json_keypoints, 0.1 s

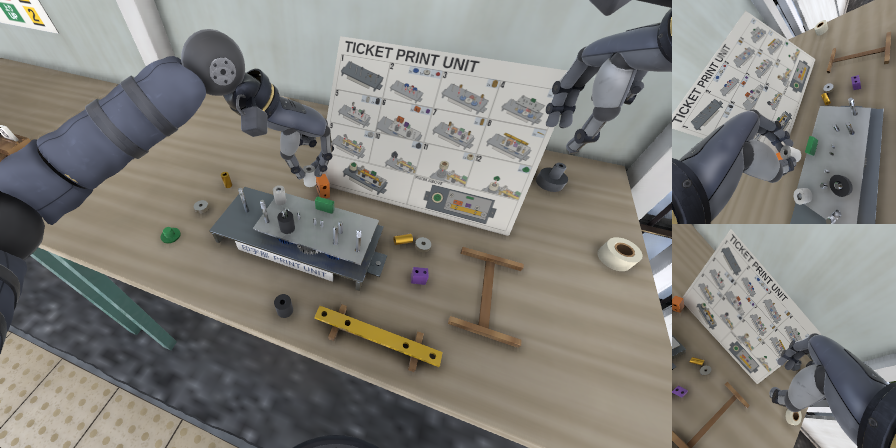R 485 -297 1135, 0 0 -100, 100 -9 0, 36, tips 15 21 125, 23 72 125, 6 73 125, -10 40 66, -21 39 59. L 574 39 996, 1 0 -100, -40 92 0, 13, tips 16 -31 124, 24 -60 125, 6 -60 126, -10 -42 56, -22 -42 51. Base. Head 0 50. Camera 138 -11 1374, 64 1 -77, 0 -100 -1
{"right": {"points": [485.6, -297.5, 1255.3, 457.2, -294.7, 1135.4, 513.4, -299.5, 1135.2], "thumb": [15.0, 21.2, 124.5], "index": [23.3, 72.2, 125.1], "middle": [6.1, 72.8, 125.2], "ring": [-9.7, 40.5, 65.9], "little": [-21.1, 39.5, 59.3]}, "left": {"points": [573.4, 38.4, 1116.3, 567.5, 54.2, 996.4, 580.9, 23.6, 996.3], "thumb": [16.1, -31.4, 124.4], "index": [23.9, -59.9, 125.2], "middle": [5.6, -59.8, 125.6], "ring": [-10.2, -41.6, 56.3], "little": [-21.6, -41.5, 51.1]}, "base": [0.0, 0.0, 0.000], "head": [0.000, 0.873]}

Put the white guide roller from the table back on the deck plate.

{"right": {"points": [485.6, -297.9, 1255.1, 457.1, -294.9, 1135.2, 513.5, -299.7, 1135.0], "thumb": [14.8, 20.5, 124.4], "middle": [6.0, 72.8, 125.1], "ring": [-9.8, 40.2, 66.0], "little": [-20.8, 39.5, 59.5]}, "left": {"points": [534.3, 9.0, 1126.6, 530.6, 18.1, 1006.5, 538.2, -1.0, 1006.6], "thumb": [16.0, -47.3, 119.3], "index": [22.6, -53.4, 123.0], "middle": [5.5, -49.8, 120.6], "ring": [-10.3, -42.7, 55.8], "little": [-21.0, -41.0, 51.4]}, "base": [-0.1, 0.2, 0.000]}
